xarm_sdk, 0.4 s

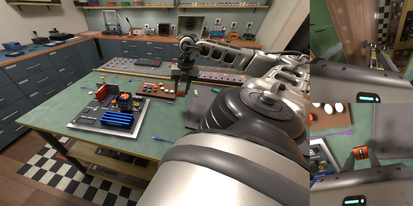R 248 -516 126, -1 0 -100, -89 -45 1, 39. L 380 384 317, 0 0 -100, 0 -100 0, 110. Base. Head -55 40. Camera 89 -70 436, 44 -63 -64, -82 -57 0
right.set_servo_cartesian([248.4, -516.1, 126.1, 179.6, 0.0, -63.2])
right.set_gripper_position(299)
left.set_servo_cartesian([380.3, 384.3, 316.6, 180.0, 0.0, 0.1])
left.set_gripper_position(850)
base.move(0.0, 0.0, 0.0)
head.move(-54.9, 39.9)

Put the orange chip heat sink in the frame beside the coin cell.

right.set_servo_cartesian([322.3, -455.0, 139.2, 180.1, 0.1, -63.7])
right.set_gripper_position(222)
left.set_servo_cartesian([380.4, 384.1, 317.3, 180.0, 0.0, 0.1])
